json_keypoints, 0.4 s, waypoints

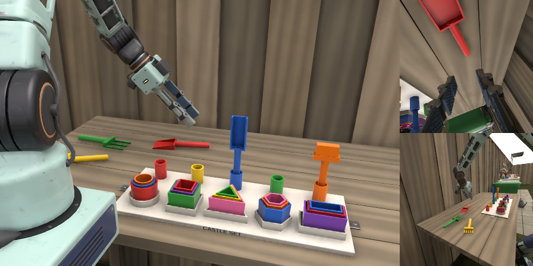R 564 -84 869, 16 -64 -75, 99 5 16, 40. Base. Camera -315 -347 1202, 89 24 -39, 26 -97 1
{"arm": {"points": [545.7, -6.9, 958.9, 534.9, -85.6, 864.2, 593.8, -82.6, 873.8]}, "base": [0.0, 0.0, 0.000]}

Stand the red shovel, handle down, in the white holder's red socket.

{"arm": {"points": [566.9, 28.6, 903.5, 551.8, -60.6, 819.2, 610.6, -50.4, 819.1]}, "base": [-0.2, 0.1, 0.000]}
